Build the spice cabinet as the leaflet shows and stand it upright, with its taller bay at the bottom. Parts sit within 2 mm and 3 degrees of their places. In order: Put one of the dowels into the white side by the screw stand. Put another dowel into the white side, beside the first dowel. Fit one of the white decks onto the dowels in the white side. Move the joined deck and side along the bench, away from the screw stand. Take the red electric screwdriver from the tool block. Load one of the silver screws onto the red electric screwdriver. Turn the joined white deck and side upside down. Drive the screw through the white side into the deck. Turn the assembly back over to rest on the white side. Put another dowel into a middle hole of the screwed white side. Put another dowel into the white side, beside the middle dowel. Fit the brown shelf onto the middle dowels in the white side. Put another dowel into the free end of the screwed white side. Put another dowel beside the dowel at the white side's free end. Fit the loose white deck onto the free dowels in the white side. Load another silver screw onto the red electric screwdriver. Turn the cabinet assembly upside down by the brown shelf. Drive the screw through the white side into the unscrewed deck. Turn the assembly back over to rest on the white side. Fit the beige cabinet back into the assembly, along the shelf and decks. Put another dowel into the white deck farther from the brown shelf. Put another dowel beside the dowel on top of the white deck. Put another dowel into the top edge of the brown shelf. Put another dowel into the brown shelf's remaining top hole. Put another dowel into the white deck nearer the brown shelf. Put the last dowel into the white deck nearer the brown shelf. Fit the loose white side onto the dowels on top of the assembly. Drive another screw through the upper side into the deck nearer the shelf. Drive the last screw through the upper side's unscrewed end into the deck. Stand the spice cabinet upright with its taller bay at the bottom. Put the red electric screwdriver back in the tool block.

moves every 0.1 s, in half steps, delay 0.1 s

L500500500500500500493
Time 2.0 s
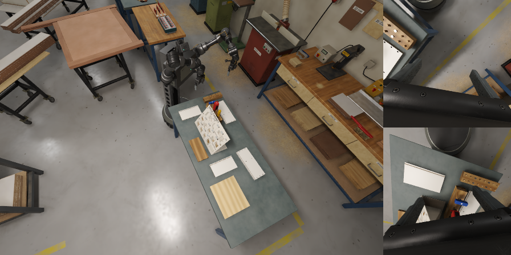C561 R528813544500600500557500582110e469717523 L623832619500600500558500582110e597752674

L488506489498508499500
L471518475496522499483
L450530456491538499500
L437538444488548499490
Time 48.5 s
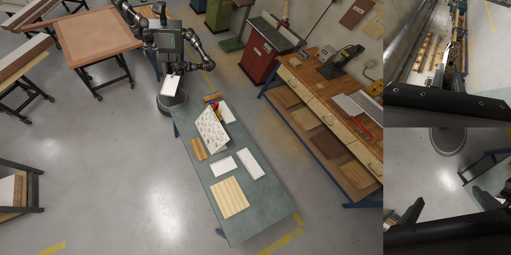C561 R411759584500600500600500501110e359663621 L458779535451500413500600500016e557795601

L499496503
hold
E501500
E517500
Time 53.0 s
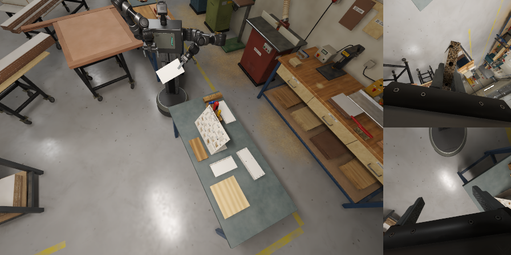C561 R411759585500600500600500501110e359663621 L477759547439570464474439425016e572722605

L527512524477550477500
L527514526477552478500
L528518528477552480500e510500516
L528518530478554483500e512498518
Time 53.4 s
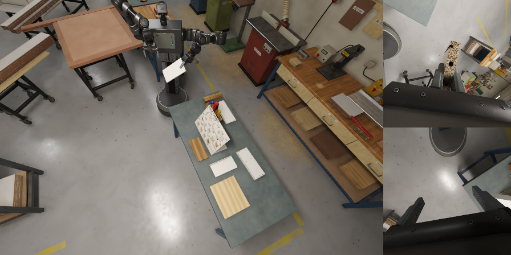C561 R411759584500600500600500501110e359663621 L483762552441576474441437450016e573721608

L530520529478554485500
L533522527478554485500
L539526526478554485500
L543530524478554485500
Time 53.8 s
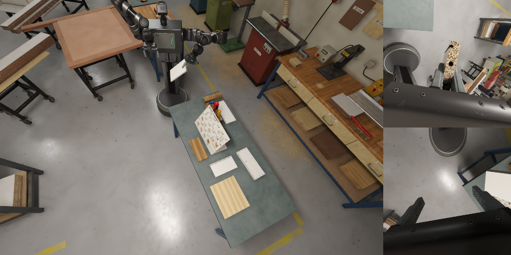C561 R411759585500600500600500501110e359663621 L489767558443581484420441486016e575721611

L549534521475554488500
L556538520475556490500
L562542517475554492500e522516529
L570546516475554492500
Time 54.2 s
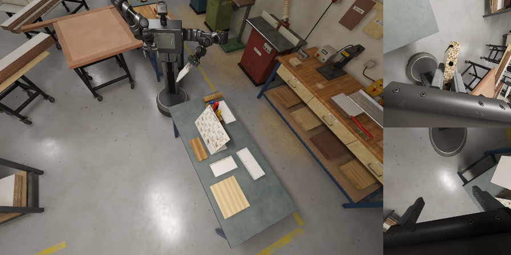C561 R411759585500600500600500501110e359663621 L501776562447584492418451531016e579725615

L583550510473554492500
L596556506475552490500
L607560499477546489500
L614560492479540489500
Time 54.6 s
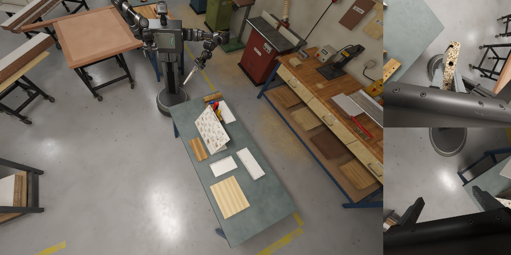C561 R411759585500600500600500501110e359663621 L517785563450586495431463562016e584729622

L619560487481532489500
L622558483483526490500e506512513
L622556479486520488500
L621552475488516488500
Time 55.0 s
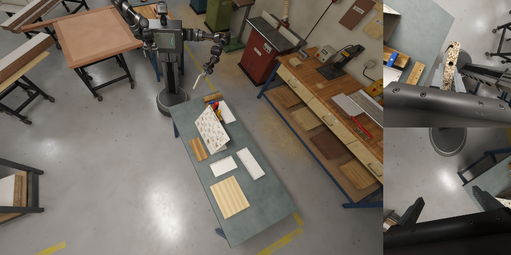C561 R411759585500600500600500501110e359663621 L540797560455589494444477579016e586733625

L621554475488514488500
L623554473488514488500
L621552473488514488500
L621552473490512488500
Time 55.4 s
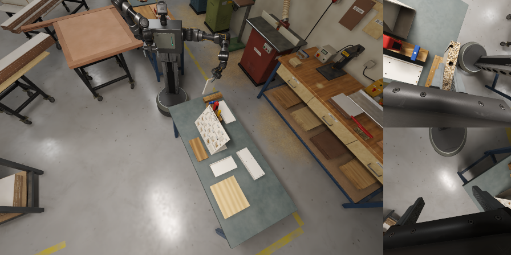C561 R411759585500600500600500501110e359663621 L565808555461592490451489586016e586736623

L617550474490512488500
L611550475490512488500
L584548480491510491500
L555550486493506493500
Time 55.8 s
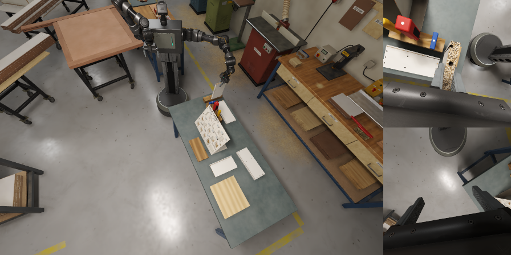C561 R411759585500600500600500501110e359663621 L587819551466593486458498591016e582739614

L523548493
L506544499
L498526500
hold
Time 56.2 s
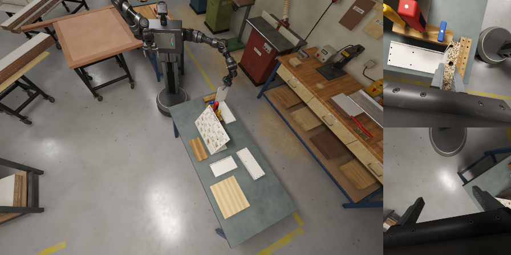C561 R411759584500600500600500501110e359663621 L592829550468593485460501591016e581744612

hold
L498496500502500498500
L498496500
hold
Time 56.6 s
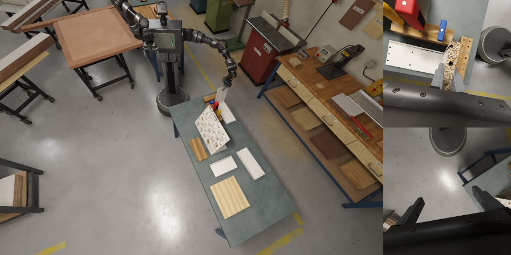C561 R411759585500600500600500501110e359663621 L592829549469594486460500591016e581744611

hold
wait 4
L499496504
L499496508
L501500508
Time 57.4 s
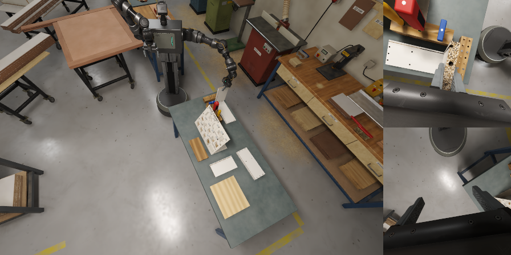C561 R411759584500600500600500501110e359663621 L592829550469594486459500591016e581744612

L499504506
L500508502
L498510500
L500510500
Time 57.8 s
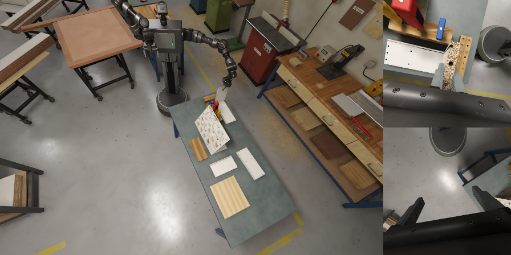C561 R411759585500600500600500501110e359663621 L592831550469594486460500591016e581745612

L500510502
L500510502
L500512502
L500514502
